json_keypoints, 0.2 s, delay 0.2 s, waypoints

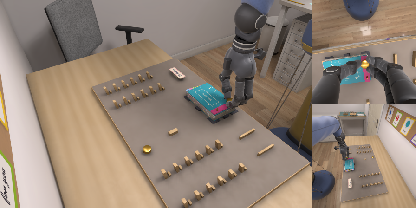R 676 -59 73, 1 0 -100, 21 98 0, 12, tips 0 -18 177, 15 15 177, -15 17 178. Base. Camera 1160 328 571, -35 -66 -67, -87 50 -3
{"arm": {"points": [674.7, -59.1, 193.3, 672.3, -74.6, 73.3, 678.9, -43.4, 73.3], "thumb": [0.0, -18.4, 176.7], "index": [15.2, 14.5, 177.4], "middle": [-15.2, 17.5, 177.8]}, "base": [0.0, 0.0, 0.000]}

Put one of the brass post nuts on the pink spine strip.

{"arm": {"points": [674.0, -58.6, 191.7, 668.6, -67.0, 71.7, 680.8, -50.8, 71.7], "thumb": [0.0, -7.9, 172.8], "index": [15.2, 8.3, 175.2], "middle": [-15.2, 6.5, 174.1]}, "base": [0.1, 0.1, 0.001]}
